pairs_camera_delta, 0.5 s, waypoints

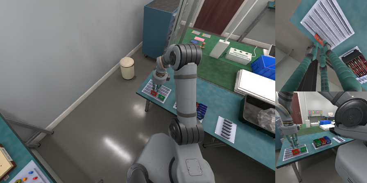R 154 -14 857, 0 54 84, 56 -70 45, 22. Base. Camera 1585, 0 -54 -84

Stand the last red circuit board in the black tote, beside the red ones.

position x=-11 y=-2 z=+4 rotation rx=+0.3 ry=-0.3 rz=+0.1
